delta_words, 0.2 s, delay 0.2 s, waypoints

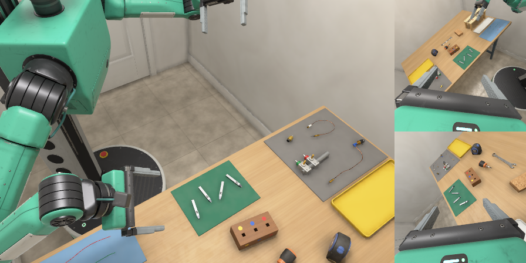R -97 603 312, 69 65 32, 12 34 -93, 110. L 71 442 775, 2 65 -76, -87 39 31, 110. Camera 842, -1 76 65, 100 1 0

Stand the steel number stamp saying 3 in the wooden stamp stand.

R right 71 down 60 away 31 tipnear 6 cw 13 tipright 5 L right 0 tipaway 0
